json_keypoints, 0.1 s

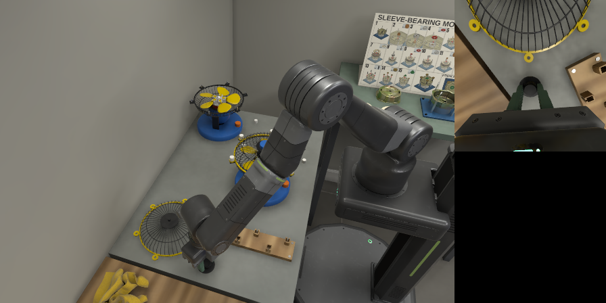R 494 391 19, 0 0 -100, -42 -91 -1, 29. Base. Camera 287 779 862, 24 -68 -69, -95 -31 -2
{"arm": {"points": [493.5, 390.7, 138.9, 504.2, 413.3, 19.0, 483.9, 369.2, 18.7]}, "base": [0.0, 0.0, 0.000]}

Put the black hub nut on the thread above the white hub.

{"arm": {"points": [493.4, 391.4, 138.9, 498.1, 401.0, 18.9, 489.7, 382.8, 18.8]}, "base": [-0.1, 0.0, 0.000]}
